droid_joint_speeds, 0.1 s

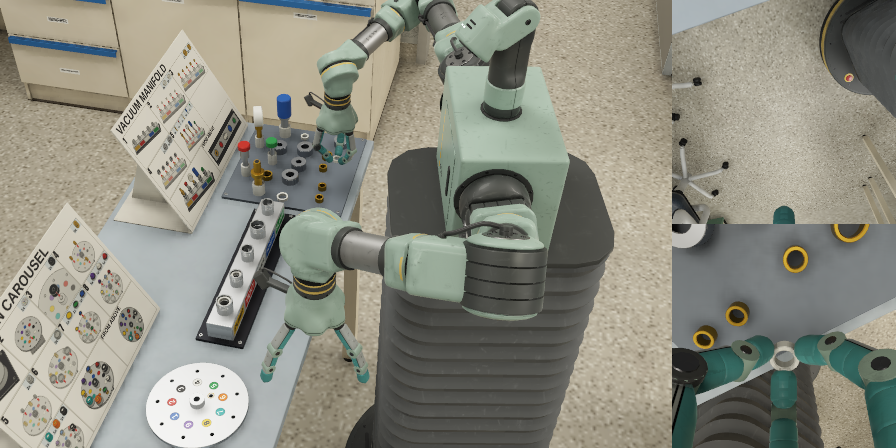R joints 63 86 -85 131 -132 88 4, 296 -406 937, 0 0 -100, -96 -28 0, 16, tips 0 -16 146, 14 8 146, -14 8 146. L joints -10 126 11 129 -84 80 -72, 325 358 1163, 0 0 -100, 0 -100 0, 142, tips 0 82 147, 71 -41 147, -71 -41 147. Torso joints 455. Base. Camera 298 1178 2190, 0 -73 -68, -100 -1 1

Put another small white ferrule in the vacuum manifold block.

[0.29, -0.45, 0.10, 0.06, -0.05, 0.53, -0.17, 0.99, 0.000, 0.000, 0.000, 0.000, 0.000, 0.000, 0.000, 0.000, 0.000, 0.00, 0.00, 0.00, 0.00, -0.01, 0.00, 0.00, 0.00, 0.000, 0.000, 0.000, 0.000, 0.000, 0.000, 0.000, 0.000, 0.000, 0.002, 0.000, 0.000, 0.00]
